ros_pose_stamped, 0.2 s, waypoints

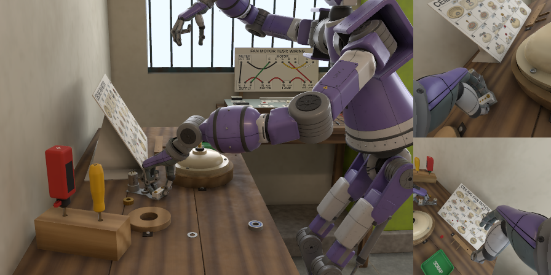R 521 -232 393, 0 0 -100, 97 26 0, 62, tips 15 8 125, 24 86 126, 6 85 125, -10 40 66. L 623 206 21, 5 -2 -100, -86 50 -5, 20, tips 14 -29 124, 24 -63 126, 6 -64 125, -10 -43 56. Base. Camera 575 1310 509, -7 -95 -29, -100 7 1
right_pose: {position: {x: 0.5213, y: -0.2320, z: 0.3925}, orientation: {x: 0.609, y: 0.793, z: 0.001, w: 0.000}}
right_gripper: {position: 0.0620}
right_thumb: {thumb_x: 0.0150, thumb_y: 0.0083, thumb_z: 0.1245}
right_index: {index_x: 0.0240, index_y: 0.0857, index_z: 0.1258}
right_middle: {middle_x: 0.0064, middle_y: 0.0849, middle_z: 0.1248}
right_ring: {ring_x: -0.0100, ring_y: 0.0404, ring_z: 0.0657}
left_pose: {position: {x: 0.6229, y: 0.2058, z: 0.0208}, orientation: {x: -0.500, y: 0.866, z: -0.022, w: 0.014}}
left_gripper: {position: 0.0196}
left_thumb: {thumb_x: 0.0145, thumb_y: -0.0287, thumb_z: 0.1240}
left_index: {index_x: 0.0241, index_y: -0.0631, index_z: 0.1260}
left_middle: {middle_x: 0.0058, middle_y: -0.0636, middle_z: 0.1253}
left_ring: {ring_x: -0.0099, ring_y: -0.0428, ring_z: 0.0555}
base: {forward: 0.0000, left: 0.0000, turn_left: 0.000}

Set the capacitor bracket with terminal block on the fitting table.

right_pose: {position: {x: 0.5215, y: -0.2322, z: 0.3928}, orientation: {x: 0.609, y: 0.793, z: 0.001, w: 0.000}}
right_gripper: {position: 0.0623}
right_thumb: {thumb_x: 0.0150, thumb_y: 0.0084, thumb_z: 0.1246}
right_index: {index_x: 0.0241, index_y: 0.0859, index_z: 0.1249}
right_middle: {middle_x: 0.0064, middle_y: 0.0851, middle_z: 0.1249}
right_ring: {ring_x: -0.0100, ring_y: 0.0406, ring_z: 0.0649}
left_pose: {position: {x: 0.6224, y: 0.2063, z: 0.0195}, orientation: {x: -0.499, y: 0.866, z: -0.022, w: 0.014}}
left_gripper: {position: 0.0295}
left_thumb: {thumb_x: 0.0145, thumb_y: -0.0217, thumb_z: 0.1240}
left_index: {index_x: 0.0232, index_y: -0.0721, index_z: 0.1250}
left_middle: {middle_x: 0.0058, middle_y: -0.0696, middle_z: 0.1253}
left_ring: {ring_x: -0.0099, ring_y: -0.0418, ring_z: 0.0595}
base: {forward: 0.0000, left: 0.0001, turn_left: 0.000}
